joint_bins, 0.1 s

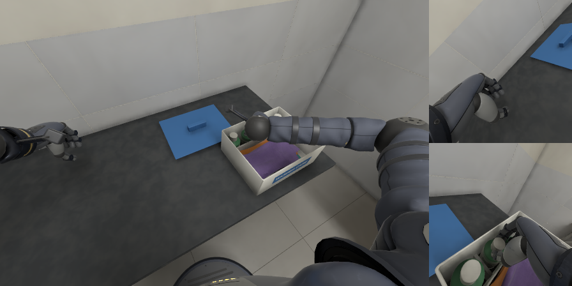R joints 67 55 -88 114 20 -87 122, 569 -288 100, 34 4 -94, 62 -76 19, 25, tips 16 22 125, 20 63 126, 4 62 126, -12 56 121, -28 57 109. L joints 83 74 -84 124 52 -62 56, 522 286 211, 13 -1 -99, -99 6 -13, 28, tips 15 -25 124, 21 -68 125, 4 -68 126, -12 -69 122, -28 -71 109. Torso joints 700. Base. Head -15 50. Camera 125 -20 607, 62 -17 -77, -26 -97 0

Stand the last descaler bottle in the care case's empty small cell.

128 128 128 128 128 128 128 30 128 122 129 128 132 129 128 130 128 128 128 128 128 128 128 128 128 128 128 128 128 128 76 128 128 128 128 128 128 128 128 128 128 128 128 128 128 128 128 128 128 128 128 128
